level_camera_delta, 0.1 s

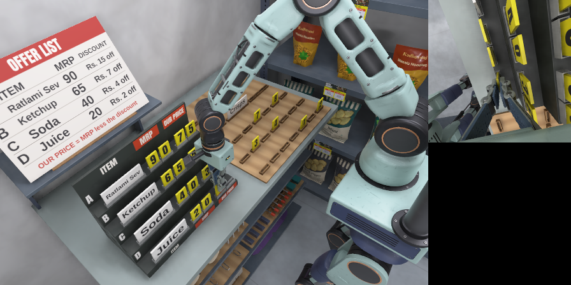R -59 766 584, 0 100 -1, -76 0 65, 4. Base. Camera 847, -7 70 71, 100 10 0

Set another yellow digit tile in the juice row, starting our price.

R500504500500500500514 B500500500
